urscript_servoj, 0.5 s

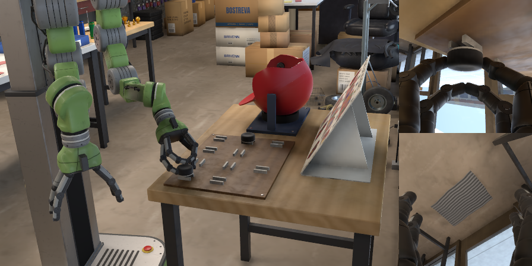R joints 63 -19 71 61 120 148 18, 260 -550 95, 0 0 -100, 78 63 0, 126, tips 18 -74 147, 18 74 147, -18 74 147, -18 -74 147. L joints -52 -16 37 79 15 -59 -73, 422 -230 46, 48 -59 -65, 77 63 0, 38, tips 19 26 146, 18 -28 147, -18 -5 140, -18 5 140. Torso joints 680. Base. Camera 730 -1446 629, -20 91 -36, 98 19 -6
servoj([1.0998, -0.3334, 1.2342, 1.0647, 2.0951, 2.5808, 0.3154]) # right
rq_move(0) # right
set_thumb([0.018, -0.074, 0.147]) # right
set_index([0.018, 0.074, 0.147]) # right
set_middle([-0.018, 0.074, 0.147]) # right
set_ring([-0.018, -0.074, 0.147]) # right
servoj([-0.9008, -0.2783, 0.6443, 1.3778, 0.2608, -1.0236, -1.2740]) # left
rq_move(178) # left
set_thumb([0.019, 0.026, 0.146]) # left
set_index([0.018, -0.028, 0.147]) # left
set_middle([-0.018, -0.005, 0.140]) # left
set_ring([-0.018, 0.005, 0.140]) # left
set_torso([0.680])
set_base([0.000, 0.000, 0.0000])

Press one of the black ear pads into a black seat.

servoj([-0.6438, -0.3749, 0.7914, 1.4750, 0.6331, -1.2855, -1.2310]) # left
rq_move(208) # left
set_thumb([0.019, -0.008, 0.131]) # left
set_index([0.018, 0.021, 0.121]) # left
set_middle([-0.018, 0.017, 0.126]) # left
set_ring([-0.018, -0.016, 0.126]) # left
set_base([0.000, 0.000, 0.0001])
